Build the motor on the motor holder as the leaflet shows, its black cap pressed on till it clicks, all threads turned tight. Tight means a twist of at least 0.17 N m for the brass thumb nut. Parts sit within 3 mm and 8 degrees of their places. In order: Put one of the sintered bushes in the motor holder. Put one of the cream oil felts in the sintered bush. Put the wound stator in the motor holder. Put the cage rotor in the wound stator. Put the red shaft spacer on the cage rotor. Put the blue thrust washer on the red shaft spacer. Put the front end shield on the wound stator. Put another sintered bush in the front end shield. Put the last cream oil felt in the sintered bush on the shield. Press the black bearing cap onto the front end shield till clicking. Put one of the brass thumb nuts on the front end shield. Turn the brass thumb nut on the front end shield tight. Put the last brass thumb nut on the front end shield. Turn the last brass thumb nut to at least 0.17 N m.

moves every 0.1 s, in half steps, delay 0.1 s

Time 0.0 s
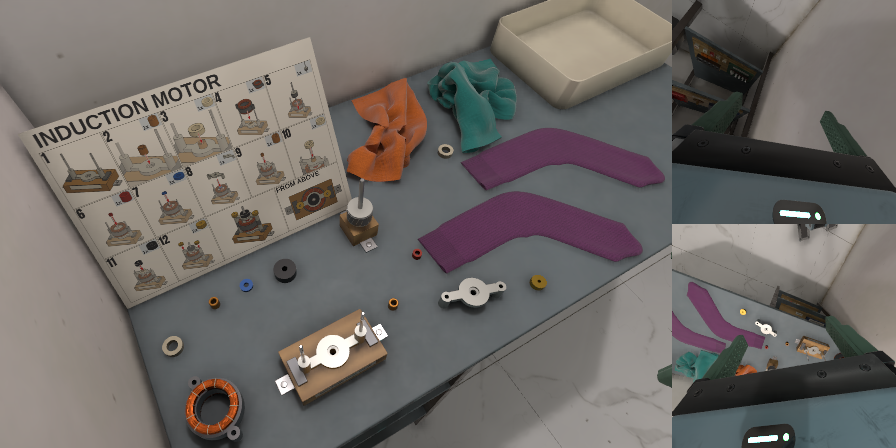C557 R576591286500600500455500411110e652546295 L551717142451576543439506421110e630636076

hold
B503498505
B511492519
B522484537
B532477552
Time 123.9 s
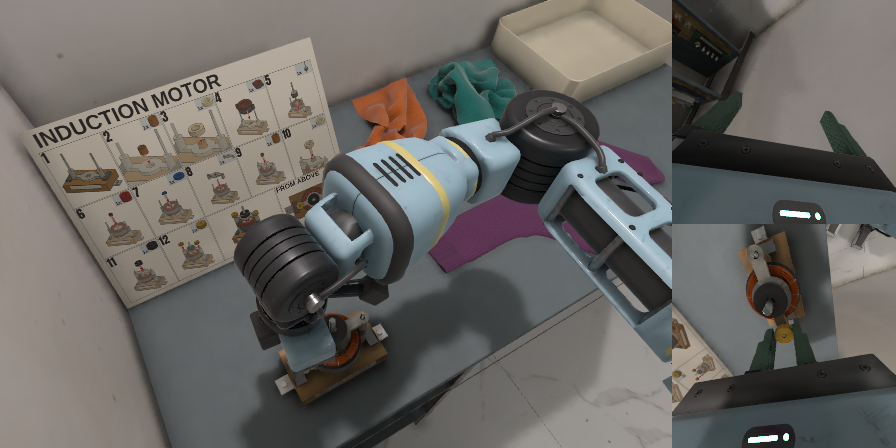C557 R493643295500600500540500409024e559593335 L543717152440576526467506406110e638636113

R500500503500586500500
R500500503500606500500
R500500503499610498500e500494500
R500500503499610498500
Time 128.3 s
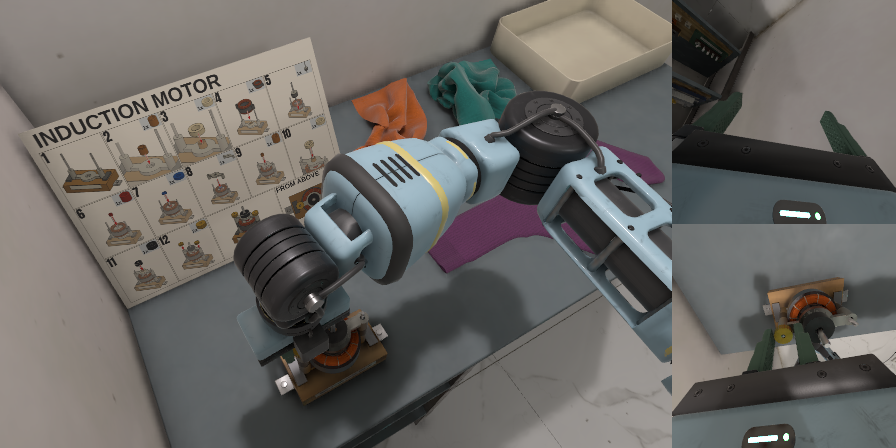C557 R493643295500600500579500561028e559594335 L543717152440576526467506406110e638636113

R500500500501392502500e500496500
R500500500501392502500
R500500500500390500500
R500502500500390500500
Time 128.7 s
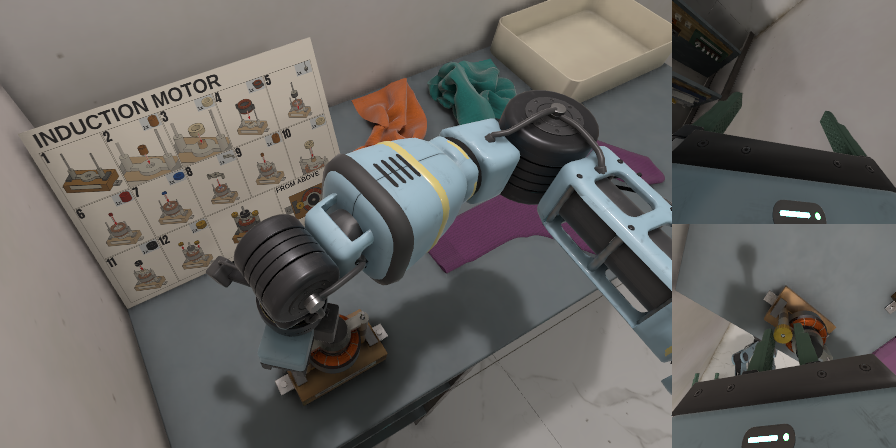C557 R493643295500600500510500600028e559594335 L543717152440576526467506406110e638636113

R500500500501390502500
R500500500501390502500e500494500
R500500500500392500500
R500498500500390500500
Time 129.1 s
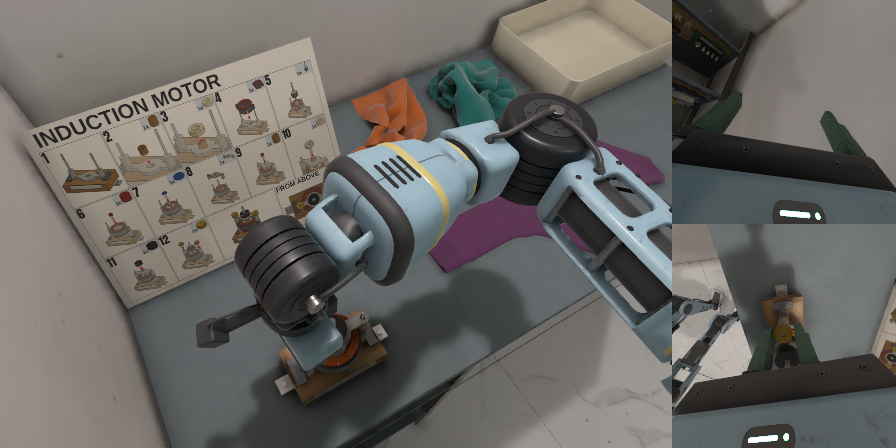C557 R493644295500600500434500575028e559594335 L543717152440576526467506406110e638636113

R500500500500390500500
R500500500500392500500
R500500500501390502500e500496500
R500500500501390502500
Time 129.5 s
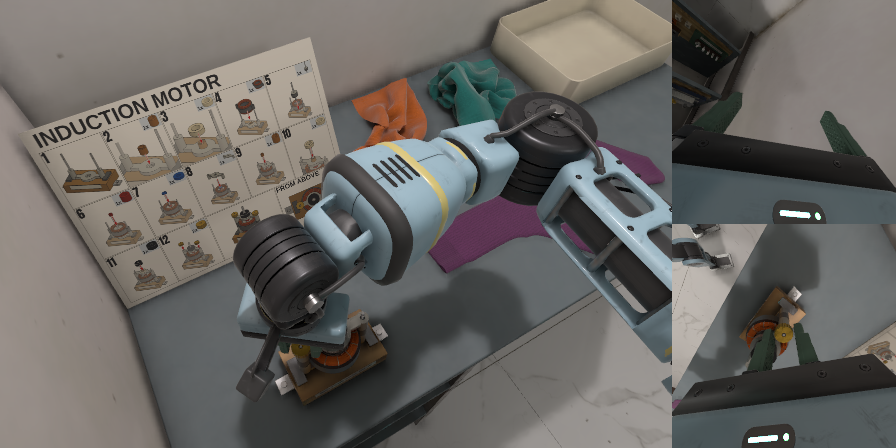C557 R493643295500600500400500503028e559594335 L543717152440576526467506406110e638636113

R500500500500390500500
R500502500500390500500
R500500500500392500500e500498500
R500500500500392500500
